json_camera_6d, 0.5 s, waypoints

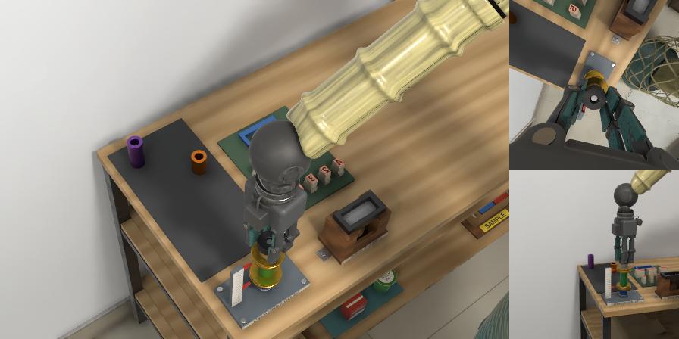R 24 111 1182, -5 59 81, 71 59 -38, 34. Camera 1197, 4 -58 -82
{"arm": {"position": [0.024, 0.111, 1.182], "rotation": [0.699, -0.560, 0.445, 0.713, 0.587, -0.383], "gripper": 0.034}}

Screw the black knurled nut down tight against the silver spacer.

{"arm": {"position": [0.025, 0.110, 1.186], "rotation": [0.797, -0.473, 0.376, 0.603, 0.663, -0.444], "gripper": 0.000}}
